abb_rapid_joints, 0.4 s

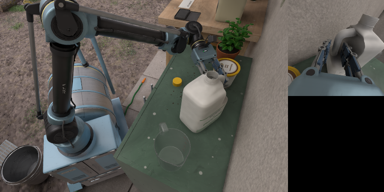R joints -99 27 122 -76 101 -87, 395 681 167, 97 -3 -25, -3 -100 0, 40. Camera 761 313 712, -59 11 -80, 31 95 -9
MoveAbsJ [-98.9,26.5,121.9,-76.0,100.5,-87.4], vmax, fine, tool0;
g_MoveTo 40.0;

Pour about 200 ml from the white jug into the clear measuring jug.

MoveAbsJ [-98.4,26.5,122.2,-75.2,99.9,-87.1], vmax, fine, tool0;
g_MoveTo 0.0;
